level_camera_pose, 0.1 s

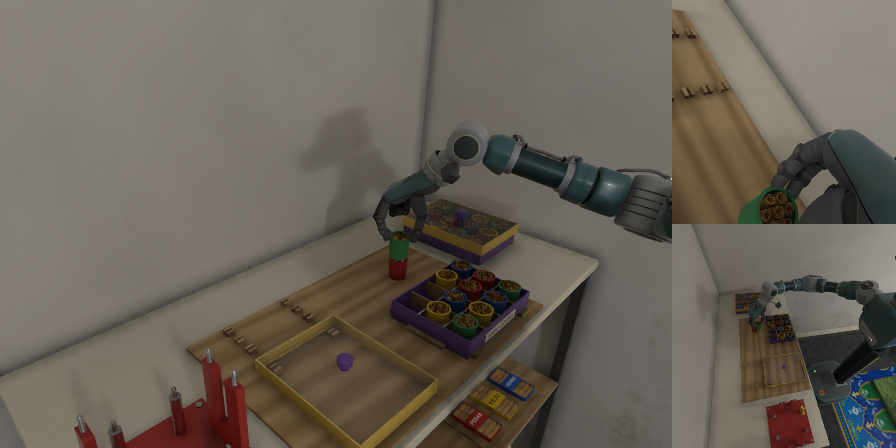R 134 428 855, 0 100 1, -96 -1 29, 35, tips 15 20 124, 24 71 125, 6 71 125, -9 40 61, -21 40 55. Base. Camera 1412, 1 43 90, 100 -2 0
R534607464500600501404499529035t500500500i500500500m500500500r500500500l500500500 B500500500

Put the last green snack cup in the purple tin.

R543608454499600501401499512020t501507499i499496499m500497499r499500498l500500498
